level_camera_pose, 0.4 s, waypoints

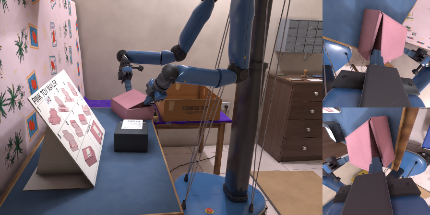R -160 363 1416, 22 73 -65, -25 68 69, 0. L -52 365 1226, -43 73 54, -45 -69 57, 0. Base. Camera 467, 1 30 95, 100 -3 0
R460591604522573435475568569000 L487591556457573554455431557000 B500500500

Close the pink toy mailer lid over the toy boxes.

R462593602524572435475569568000 L487593558457572555455430556000 B500499500
